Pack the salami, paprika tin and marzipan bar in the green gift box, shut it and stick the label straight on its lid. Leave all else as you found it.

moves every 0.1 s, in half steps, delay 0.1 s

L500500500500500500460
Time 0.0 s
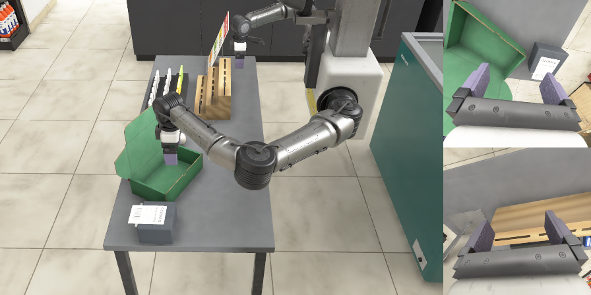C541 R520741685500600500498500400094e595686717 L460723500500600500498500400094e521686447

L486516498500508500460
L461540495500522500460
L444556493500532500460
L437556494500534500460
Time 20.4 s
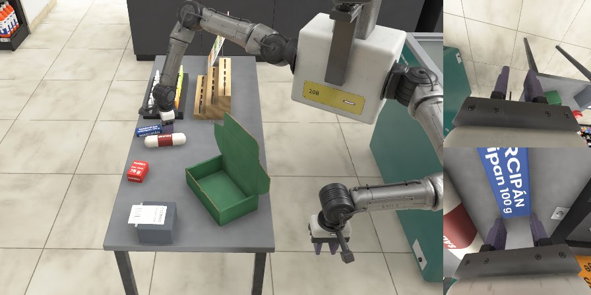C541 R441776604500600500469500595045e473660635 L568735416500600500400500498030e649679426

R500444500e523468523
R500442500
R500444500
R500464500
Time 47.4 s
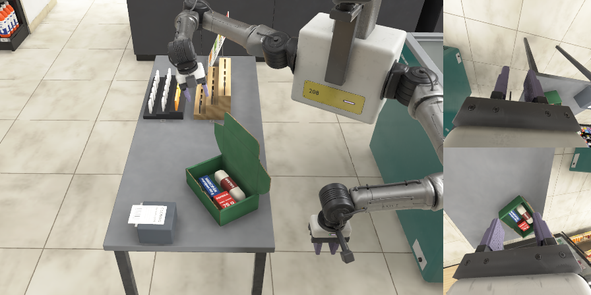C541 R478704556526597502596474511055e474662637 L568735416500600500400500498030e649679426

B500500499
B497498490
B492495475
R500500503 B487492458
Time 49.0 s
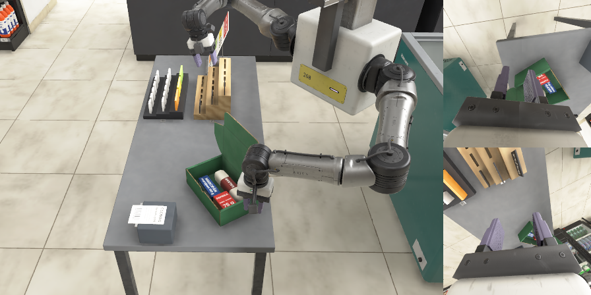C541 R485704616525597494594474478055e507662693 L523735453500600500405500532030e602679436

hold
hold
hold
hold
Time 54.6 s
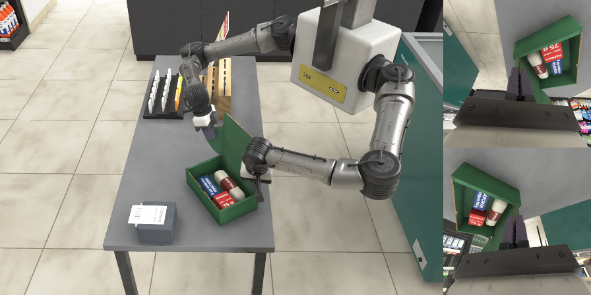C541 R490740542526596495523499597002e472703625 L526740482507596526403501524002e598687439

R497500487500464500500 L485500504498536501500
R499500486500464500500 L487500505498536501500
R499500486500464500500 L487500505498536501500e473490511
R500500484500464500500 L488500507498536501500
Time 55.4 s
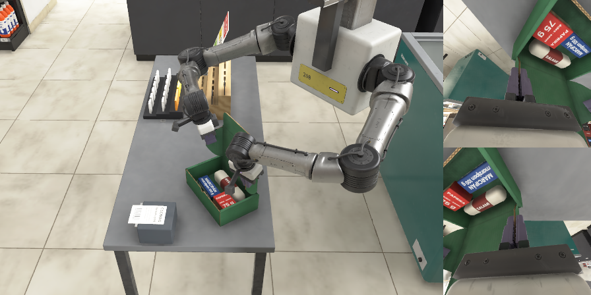C541 R490740536526596508470500595002e471703613 L521740485520596519429500571002e587686444

R505500486500464500500 L490500510498536501500
R505500486500464500500 L490500510498536501500
R507500487500464500500 L491500512498536501500
R509500488500464500500 L493500511498536501500
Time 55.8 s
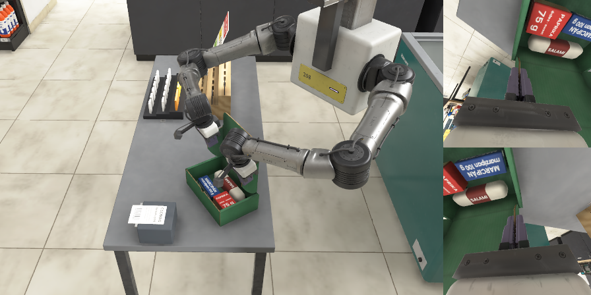C541 R491740533523596515445500584002e471701607 L519740487524596513451500587002e582686447

R509500488500464500500e497482474 L494500512500536503500
R509500488500464500500e495472474 L494500512500536500500
R510500490500468500533e497478477 L496500511500534500533
R506500495500480500500 L498500507500520500500
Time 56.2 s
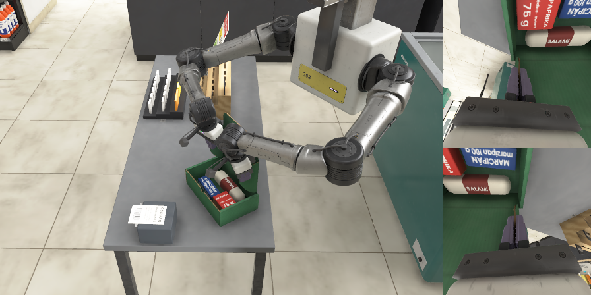C541 R493740531518596520425500567002e470697602 L518740490527596507476500597002e578685450

R503500498
hold
hold
hold
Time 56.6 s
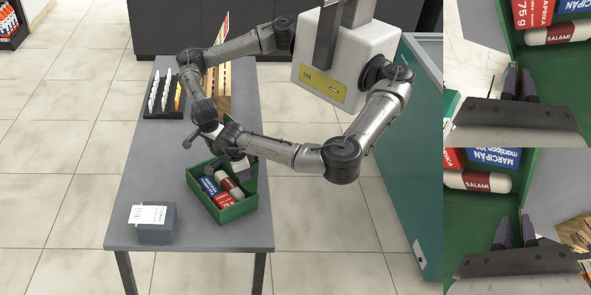C541 R494740531517596521423500564030e470697601 L518740490527596506478500598020e578685450

hold
hold
hold
hold
R494464492e494474492 L489462499
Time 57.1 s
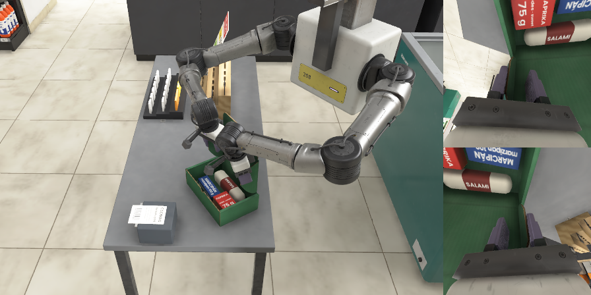C541 R493740531517596520423500564035e470697602 L518740490527596506478500598035e578685450

R486432485e489442486 L479426496500502503500e490456500
R479422483494496502500e488440494 L476416488500504510500e499450496
R479434489487494503500e491458507 L485430484501504517500e519460485
R481452502478490504500 L502450476503506526500
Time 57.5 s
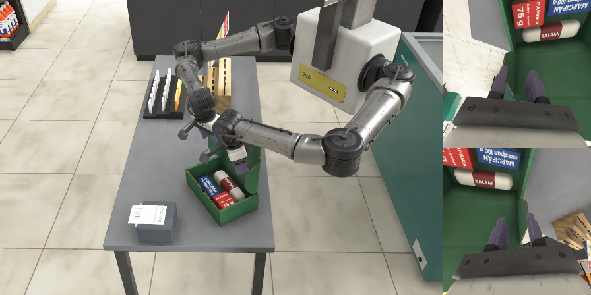C541 R490726528516597516422502562035e468686601 L514724488520598506480498598035e578676449

R477466513471488508500 L513462467503508533500
R473476521469488509500 L522470457503508536500
R474482528469486509526 L530480454502508539538
R477488533468486507500 L540492454502508539500
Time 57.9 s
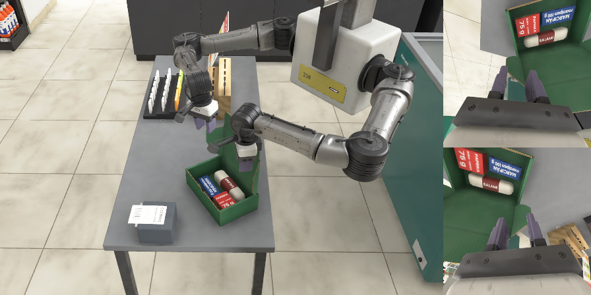C541 R484720532509599495416510553035e467684614 L518718479494600507488492599035e594675439

R480494536468486507500 L544498455504508538500
R483500536468488507500 L543508461503508536500
R487506538468488507500 L543514467501508537500
R494510541468486507500 L543524477503510536500
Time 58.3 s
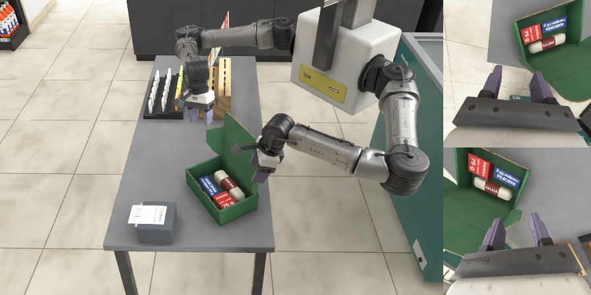C541 R481719540505596472411517541057e468686633 L527719471467594510497488599062e617680432

R500516538468486507500 L540530486504510538500
R507520535468486507500 L533536497504508538500
R513522530469488509500 L528538506503508536500
R519526528469488509500 L520538520501508537500
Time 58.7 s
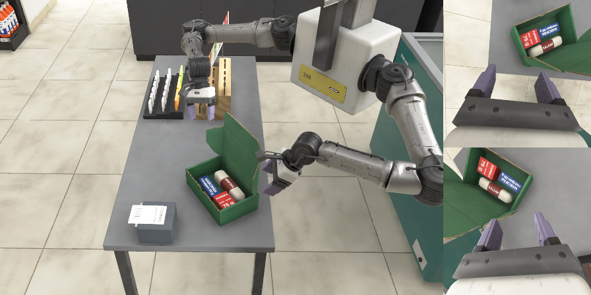C541 R482723547503587451406519528061e474688651 L535726470444581515507486599073e637687432

R524528522468486507500 L512538531502508539500
R531530517468486507500 L500532543504508538500
R533528510468488507500 L492526552503508536500
R537526502468488507500 L483516559503508536500
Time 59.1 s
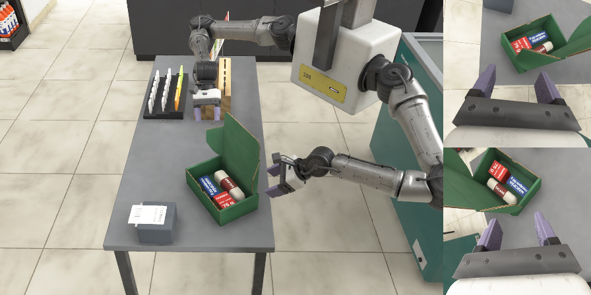C541 R488729551504573432403518514061e481689664 L536733478425562521517488598073e645696435

R539524495468486507500 L478506560503508533500
R540520486468486507500 L483500536502506522500
R538514480471488508500 L493500513
R525506486481492505500
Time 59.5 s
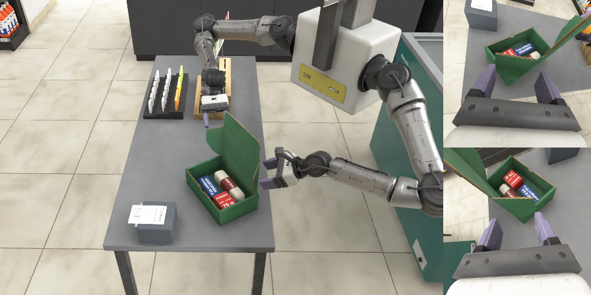C541 R497733549507556417401513500061e484693667 L533734487416549525523490597073e643705437

hold
R498500501
hold
R499500496 L497500500
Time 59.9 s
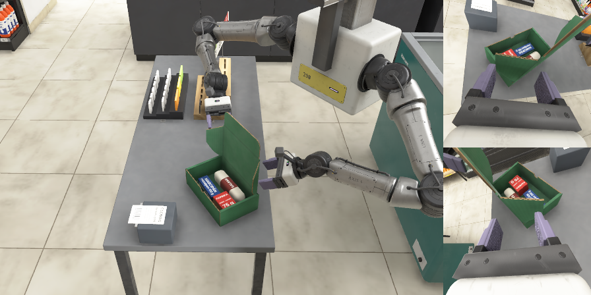C541 R498734548508553416401513499061e484694667 L532734487417549525523490597073e643705437

R496500485 L486500501500498500500
R491500472500502497500 L472500507502498499500
R484500467499504493500 L466502509506498498500
R483502468500506490500 L467502506508496497500
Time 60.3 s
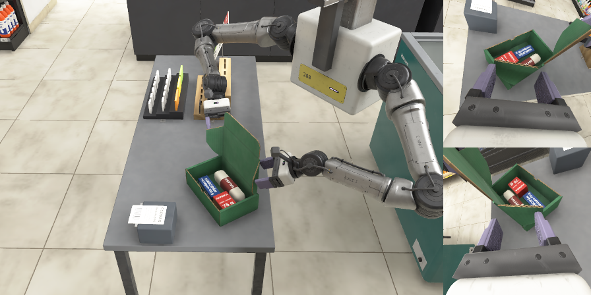C541 R496734543508553415401515500061e482697662 L528734488417549525521488597073e638707437

R482504471501506489500 L471504505509494498500
R481504472503508488500 L472504507509494498500
R489504470501508489500 L471504512510494497500
R497504467501508489500 L470504516509494498500
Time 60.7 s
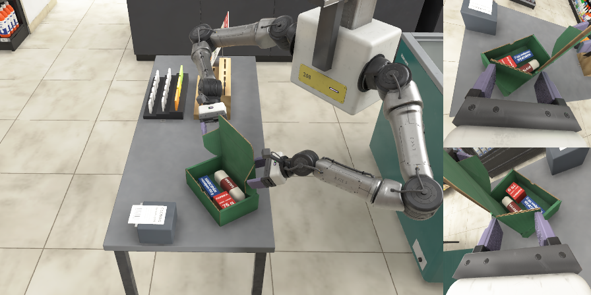C541 R493735537508553416403524505061e480700656 L521735489417549525517481597073e632710439

R503506465501506489500 L472506519509496498500
R506506465500506490500 L471506518508496497500
R500508467500510484500 L470508513510494497500
R491512469502514480500 L468512505515490496500
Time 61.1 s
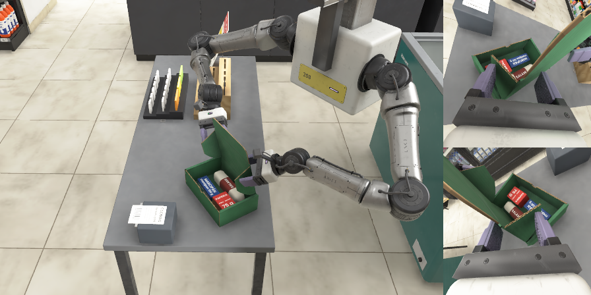C541 R493736530508553415406533511061e479705650 L515736493416549525513474596074e625714441

R485514474503514478500 L469516496519488495500
R484516477503514478500 L471516492518490494500
R489512486502510486500 L482512494512494496500
hold
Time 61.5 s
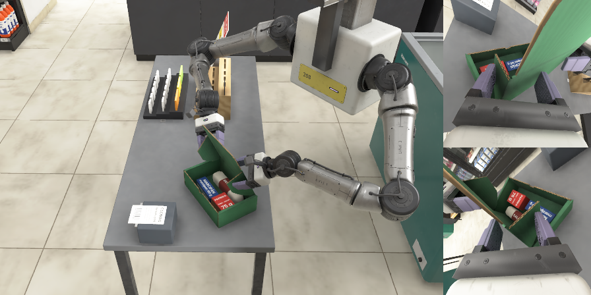C541 R490739525508553416413546521061e479709645 L510739492417549525505462593074e621717443

R500500500500500500500
hold
hold
R490506490501504494500 L490508490502498499500
R480514480502508486500 L480516480506496498500
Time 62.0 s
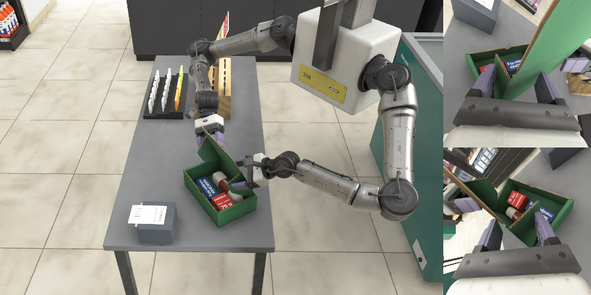C541 R489739525508553416415547522061e479709645 L509740491417549524504462592074e621717443

R476520478502510480500 L476524478509496495500
R478524482501512479500 L476528483508498491500
R479528486503514478500 L479530489512498483500
R477530487504512479500 L480530488516500475500
